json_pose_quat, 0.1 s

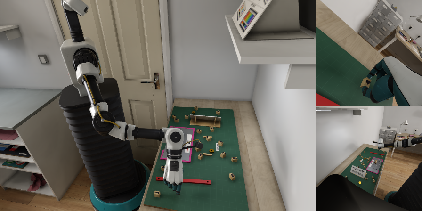R 285 -707 57, 0 -1 -100, -42 -91 0, 9, tips 15 29 124, 15 63 125, 6 44 63, -10 41 57, -22 41 52. Base. Camera 118 -1195 789, 20 83 -52, 96 -28 -9
{"arm": {"position": [0.285, -0.707, 0.057], "rotation": [0.003, 0.977, -0.215, 0.002], "gripper": 0.009, "thumb": [0.015, 0.029, 0.124], "index": [0.015, 0.063, 0.125], "middle": [0.006, 0.044, 0.063], "ring": [-0.010, 0.041, 0.057], "little": [-0.022, 0.041, 0.052]}, "base": [0.000, 0.000, 0.000]}

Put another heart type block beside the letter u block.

{"arm": {"position": [0.295, -0.686, 0.071], "rotation": [0.002, 0.986, -0.164, 0.002], "gripper": 0.000, "thumb": [0.016, 0.039, 0.121], "index": [0.017, 0.053, 0.122], "ring": [-0.011, 0.042, 0.056], "little": [-0.022, 0.041, 0.051]}}
